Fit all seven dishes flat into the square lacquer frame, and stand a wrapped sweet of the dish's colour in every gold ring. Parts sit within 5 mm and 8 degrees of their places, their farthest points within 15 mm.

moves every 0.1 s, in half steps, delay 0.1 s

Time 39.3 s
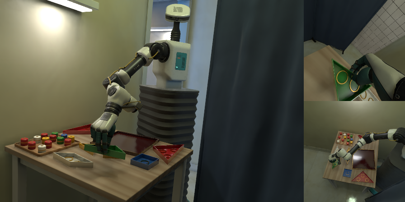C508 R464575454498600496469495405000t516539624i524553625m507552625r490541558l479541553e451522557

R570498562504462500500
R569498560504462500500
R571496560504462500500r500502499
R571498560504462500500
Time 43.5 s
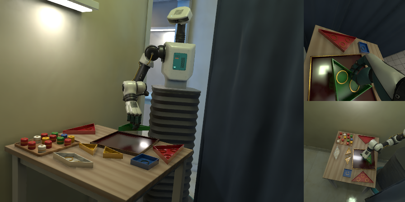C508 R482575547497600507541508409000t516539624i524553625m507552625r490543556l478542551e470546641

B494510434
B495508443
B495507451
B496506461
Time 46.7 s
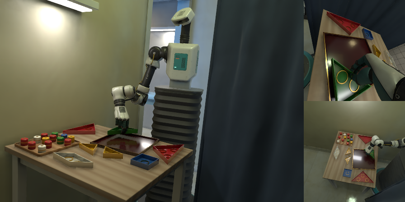C508 R467587564496599511541512410000t516539624i524553625m506552626r490543556l478542551e484549652

R502506501499500504500
R502518501
R502526501
R498520506
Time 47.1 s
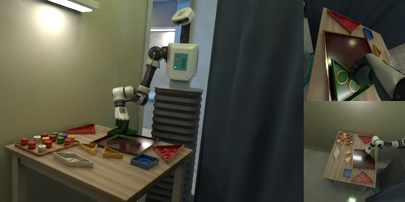C508 R466589564495599511541512410000t516539624i524553625m506552626r490543556l478542551e486549652

R497508510
R499500509
hold
hold
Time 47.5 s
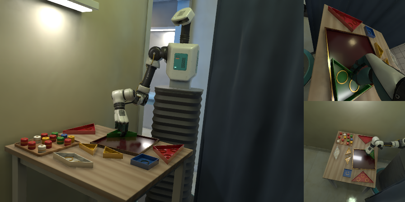C508 R466592566495599511541512409000t516539624i524553625m506552626r490543556l478542551e485549654

hold
hold
Rt501508497i499497499m500497498
R500496500t499500500i500499500m500499500
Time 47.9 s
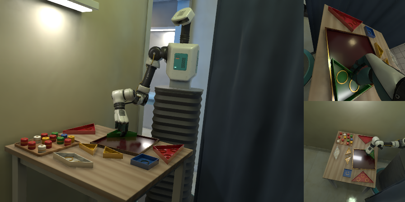C508 R466592566495599511541512409000t516539624i524553625m506552626r490543556l478542551e485549654

Rt500498500i500502500m500502500
R501492498t500496500i500504500m500504500
R503480500t500490500i501511500m500513500r500499502l500499501
R500464500500502500500t500487500i500513500m500515500r500496504l500500503
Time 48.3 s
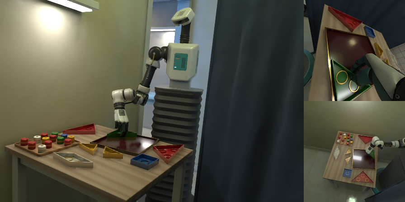C508 R466591566495599511541512409003t516536624i524555625m506554626r490543556l478542551e485549654

R493444503498510499500t500492500m500510500r500499505l500499504
R484434506497518500500r500499503l501497504
R473446510496528499500r500501504l501498505
R467468511496536499500r500500504
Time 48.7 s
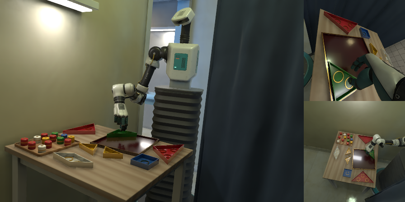C508 R464581566495599510535511407027t515526624i524567625m506568626r490541561l478540555e480547656

R465486512494538498500
R465494512494538498500r500500502l500500502
R465498512496538499500
R466498510494538501500r500499501
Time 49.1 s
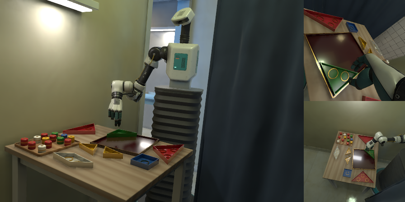C508 R456577569499600507509507401027t516526624i524568625m506568626r490541564l479539559e473544664

R465498512494540501500r500499501
R465498512494540501500
R465498512496538502500
R466498513496538502500
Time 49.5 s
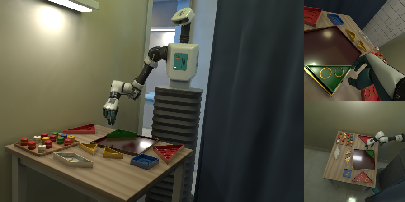C508 R449577571500600503480503402027t516526624i524568625m506568626r490540566l478539560e471541670

R466498510495538504500
R466498510495538504500
R467498511496538502500
R467498511495538504500
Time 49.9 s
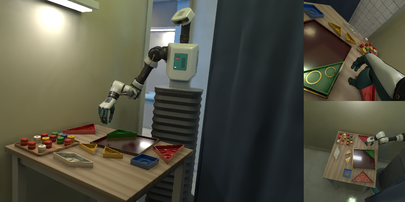C508 R441577574499600499454499411027t516526624i524568625m506568626r490540566l478539560e471541673

R465498512495540504500
R466498510497540505500
R466498510497538505500
R466498510497538505500
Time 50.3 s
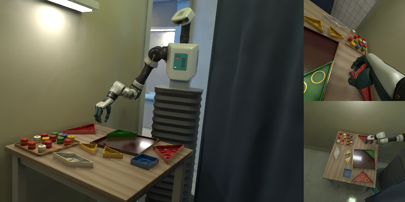C508 R433577576496600496431495428027t516526624i524568625m506568626r490540566l478539560e472541673

R466498510497538505500
R466498510498538506500
R466498510498538506500
R469498510499538504500
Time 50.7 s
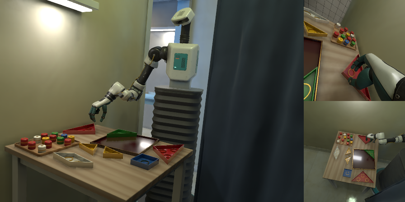C508 R424577579491600495412490453027t516526624i524568625m506568626r490540566l478539560e474543669

R466496510499540504500
R466496510498540506500
R467498508498538506500
R467498508500538507500
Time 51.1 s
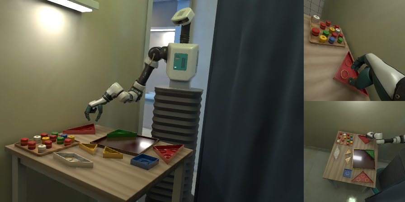C508 R418577581488599497404487476027t516526624i524568625m506568626r490540566l478539560e474544664

R466498510501538506500
R466498510501538506500
R466496510501538506500
R467496508501538506500
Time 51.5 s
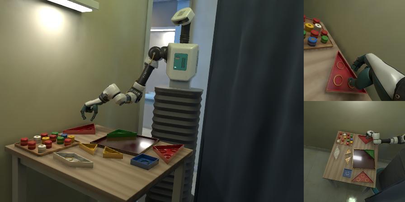C508 R410577584483599501401483504027t516526624i524568625m506568626r490540566l478539560e474545656

R466498510501538506500
R466504510503538507500
R467520508503538507500
R473536508502532504500
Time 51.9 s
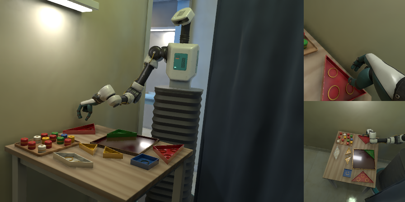C508 R401578586480598507408479534027t516526624i524568625m506568626r490540566l478539560e472544644

R482542504500522503500
R490534503500512503500
R499520502
R502506501
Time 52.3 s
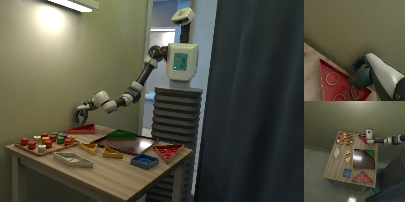C508 R397586587480597511414477546027t516526624i524568625m506568626r490540566l478539560e472543639

hold
hold
hold
R504512501t499505500i500495500m500494500
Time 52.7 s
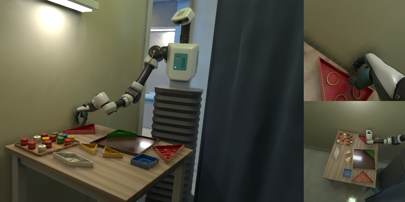C508 R397587587479597511415477547027t516526624i524568625m506568626r490540566l478539560e472543639

R506526502
R506526502501500498500t500505500i500495500m500494500
R503514500t500505500i500495500m500494500
R501504498t500504500i500495500m500494500
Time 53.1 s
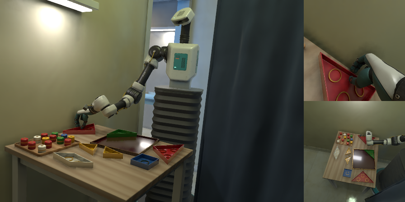C508 R398592587480597511414477546015t515531624i524562625m506560626r490540566l478539560e473544638

Rt500505500i500495500m500494500
R502496501t500505500i500495500m500494500
Rt500505500i500495500m500494500
Rt500505500i500494500
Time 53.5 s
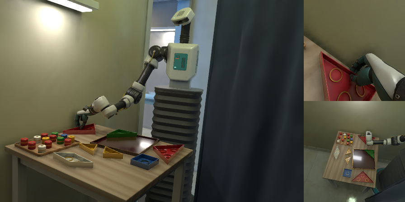C508 R398593587480597511414477546004t515537625i524556626m507554626r490540566l478539560e474544638

Rt500501500i500497500m500498499
Rt501508497i499497498m499495497r500500499l501500499
Rt502515494i498495497m499492495r500500497l501500497
Rt502519492i498493497m499490495
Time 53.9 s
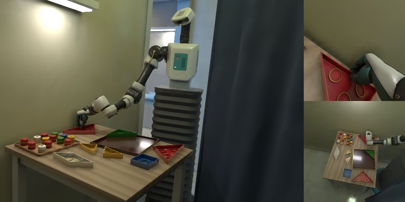C508 R398593588480597511414477546000t515538625i524553625m506552626r490540565l479539559e473544638

R503492500498500499500i498493497r500500497l501500497
R504486498494500488500i498492497m499490495r500500497l501500497
R504482498486500475500
R506480499482500467500r500500497l500500498
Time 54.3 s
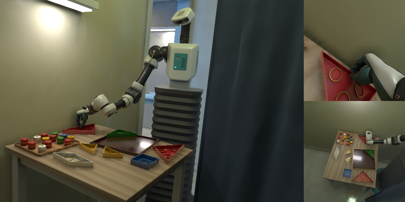C508 R398592587486599508413484547000t515539624i523553625m507552626r490540561l479539555e473543639

R507480497483500466500i499493497l500500498
R509480494483500466500r500501497l500500498
R512478494483500468500
R510470497488500479500t501519493m498492496l500501499
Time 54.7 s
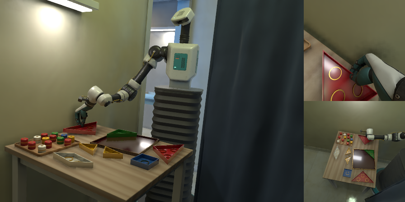C508 R401589586510599495413511547000t516538624i523552625m507551625r491540558l479539553e464540644

R507460497496498492500
R520444489500490497500i499494498r499501499l500501499
R538434478500480500500
R556444469500472500500
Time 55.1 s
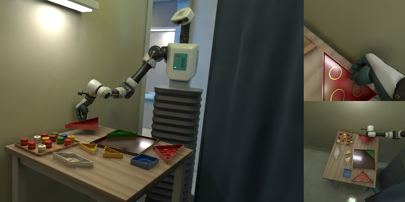C508 R404580584517598492411519543000t515538624i524552625m506550625r490541557l479540552e459537647

R567468464500466500500t501520492r500501499l500501499
R568484463500464500500
R563494466500468500500
R549496473498476499500
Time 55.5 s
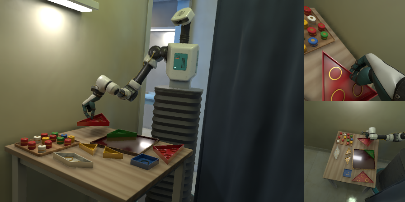C508 R417574577517598497404518520000t515538624i524552625m506551625r490542556l478541551e466541645

R532496483498484499500
R516496492500490500500
hold
hold
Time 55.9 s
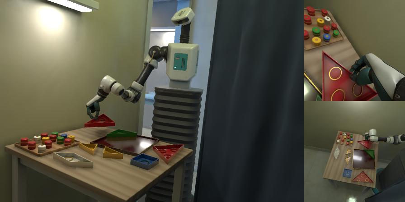C508 R423574574518598499402518510000t515538624i524552625m506551625r490542556l478541551e471544643

R502496501
B500500501
B502499509
Rt500520492m500493497r500501500 B504499525
B507498542
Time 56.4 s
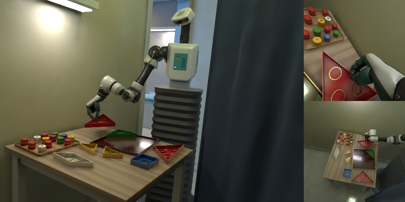C508 R423574573518598499402518509000t515538624i524552625m506551625r490542556l478541551e471544642

R501498496501500498500 B509497555
B511497564
B512497568
B511497565
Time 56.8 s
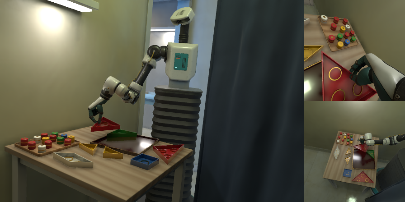C508 R433574551518598502402519494000t515538624i524552625m507551625r490543556l478541551e470543627

B509497557
B507498545
B505499529
hold
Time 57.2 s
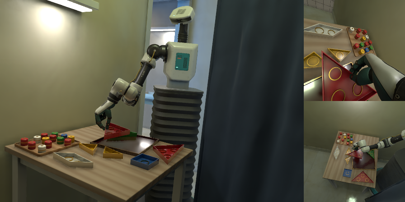C508 R448575528518598505404519478000t515538624i524552625m507551625r490543556l478541551e472544609

hold
hold
hold
hold
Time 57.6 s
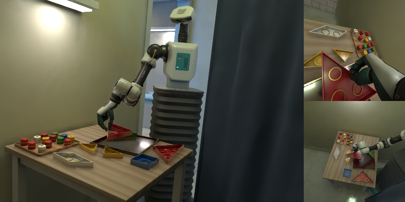C508 R450574526518598505405518476000t515538624i524552625m507551625r490543556l478541551e472543607

hold
R503496498500494500500
R508496497500488500500
R511496495501480497500
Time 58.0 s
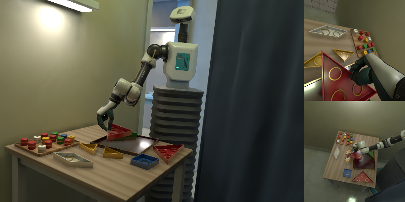C508 R450574525518598505405518474000t515538624i524552625m507551625r490543556l478541551e472543607

R514496493501474497500
R516494489501468497500
R518496488501464497500
R517496486501462497500
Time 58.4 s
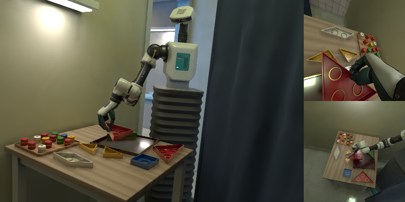C508 R453574524518598509412520458000t515538624i524552625m507551625r490543556l478541551e472544608

R518496488501462497500t500521491i498495498
R520496486501462497500
R520496486501464497500
R520496486501462497500
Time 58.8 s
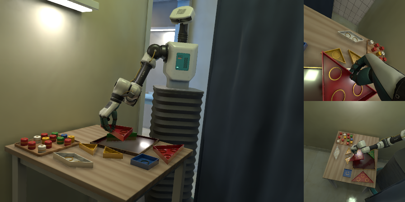C508 R456574521516598515427522435000t515538624i523552625m507551626r490543556l478541551e471543608

R518496488501462497500
R518498488503462498500
R518502488503464498500
R518518488501466497500
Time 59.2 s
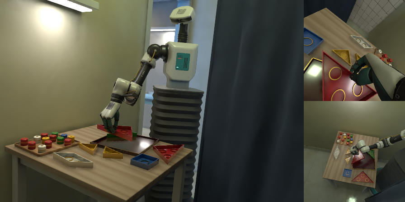C508 R460575518513597520448524418000t515538624i523552625m507551626r490543556l478541551e470543607

R516534489501468497500
R513540494502478499500
R508536497500490500500
R503520501
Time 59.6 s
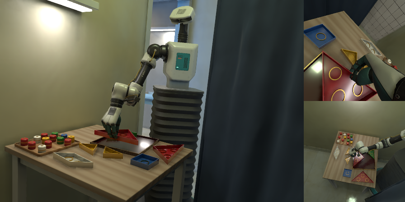C508 R462581516510597524467526409000t515538624i523552625m507551626r490543556l478541551e472543606

R501506502500500500500
hold
hold
hold
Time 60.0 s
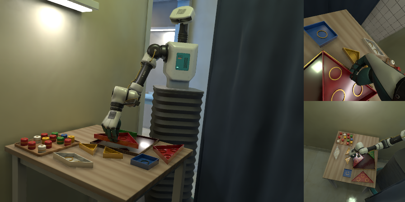C508 R463585516509597524468525409000t515538624i523552625m507551626r490543556l478541551e473544606

R503506505497498502500
R505516507494496502500
R503526505
R503526501
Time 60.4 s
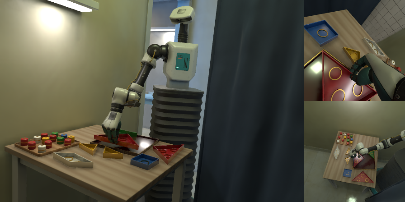C508 R463587516508597522469523408000t515538624i523552625m507551626r490543556l478541551e474544608

R499520496
R498506489
R498498489
R499498496
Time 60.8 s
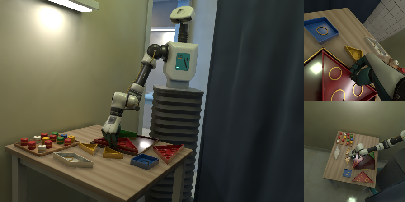C508 R462591515508597521470523407000t515538624i523552625m507551625r490543556l478541551e475545607

Ri500497499
hold
hold
R502498499498500501500t500511496i499499499m499497498
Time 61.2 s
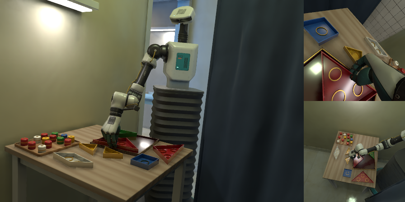C508 R462591515508597521470523407000t515538624i523551625m507550625r490543556l478541551e475544607

Rt500501500i499500500m500499500
Rt500498500i500503500m500502500
R500494500t500497499i500505500m500505500
R501480502t500491499i501513501m500515500r500499502l500499501
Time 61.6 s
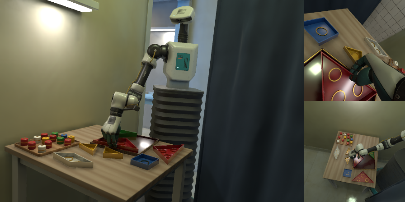C508 R462591515508598520470522407001t515535625i523551624m506550625r490543556l478541551e475545607

R505464497t500487499i501516501m500518500r500500504l501497503
R518446480500502500500t500492500i501511501m500512500r500499503l501498505
R537438458498506501500t500498500r500498506
R556450437495510503500r500498505
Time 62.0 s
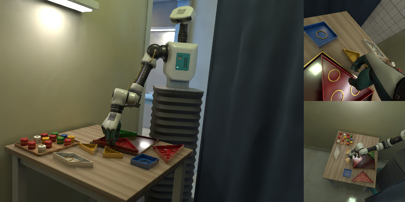C508 R463585513508598520469522407028t515524624i524566625m506568625r490542559l479539554e475544605

R568470422493512505500r500499505l500500502
R572486414493514505500r500500502
R573494411493514505500r500500502l500500502
R573500411493514505500
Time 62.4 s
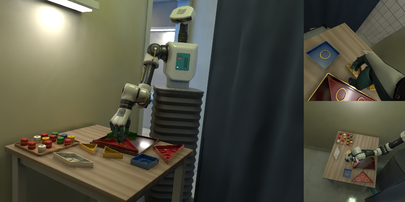C508 R478578495507599515459517410028t515525624i524567625m506568625r490540565l478539557e496541586

R570506415493512505500l500500502
R566520423493512505500
R555534435495510503500
R537540458495506503500
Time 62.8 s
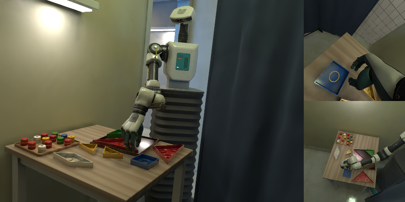C508 R490580479506599511452513413027t515525624i524567625m506568625r490540566l478539559e506533575

R518536480
R505522497497502499500
R501506502
R499500503
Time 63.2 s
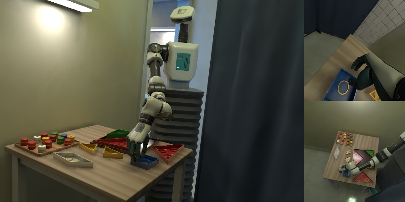C508 R495588473505599510450511414027t515525624i524567625m506568625r490540566l478539559e510528569

hold
hold
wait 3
R501496504
R501494504
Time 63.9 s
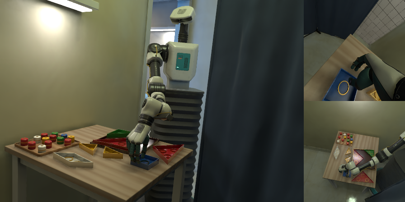C508 R495588473505599509449510414027t515525624i524567625m506568625r490540566l478539559e510528569

hold
hold
hold
R501512502t500504500i500495500m500496500
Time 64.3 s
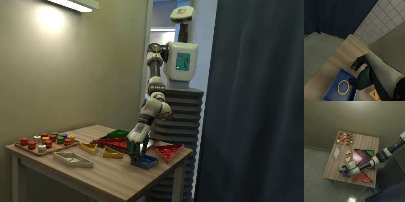C508 R495588473505599509449510414027t515525624i524567625m506568625r490540566l478539559e510528570

R501524504
R501522504t500504500i500495500m500496500
R501514502500500500500t500503500i500495500m500496500
Rt500503500i500495500m500496500
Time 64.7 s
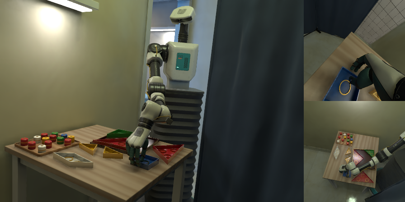C508 R495592473505599509449511414019t515530624i524562625m506564625r490540566l478539559e510528569

Rt500503500i500495500m500496500
Rt500503500i500495500m500496500
Rt500503500i500495500m500496500
Rt500503500i499494500m500495500
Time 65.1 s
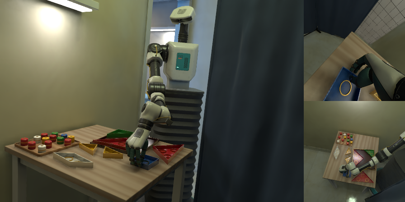C508 R495593473505599509449511414009t515533624i524556626m506559625r490540566l478539559e510527569

Rt500498500m500495500
Ri500499499m500495500
R502494503m500495500
R502480503t500505499i500497499m500500499r500500499
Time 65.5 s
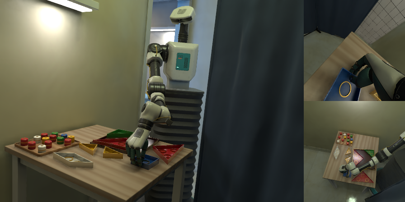C508 R495593473505599509449511415005t515532624i524552625m506553625r490540566l478539559e510527569

R501464504t501511498i499494499m500499498r500500497l501501498
R498446508500502500500t501516496i498492498m499496497
R491436518500504500500t501513496i498493498r500500497l501501497
R475440544500512500500t500499502i500502501m500499502r500500502l500499502
